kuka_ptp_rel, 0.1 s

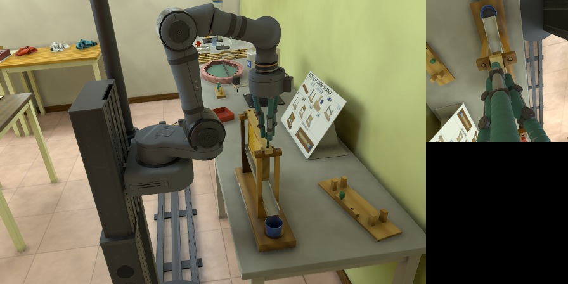R joints 26 -35 -16 125 -24 82 45, 396 -41 356, 3 0 -100, -86 -51 -3, 17. Torso joints 810. Base. Camera 165 -961 865, 6 87 -49, 99 -11 -7

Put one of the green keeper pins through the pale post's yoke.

PTP_REL {A1 -0.15, A2 0.13, A3 -0.26, A4 1.15, A5 0.49, A6 -1.58, A7 0.64}
GRIP(9.6)
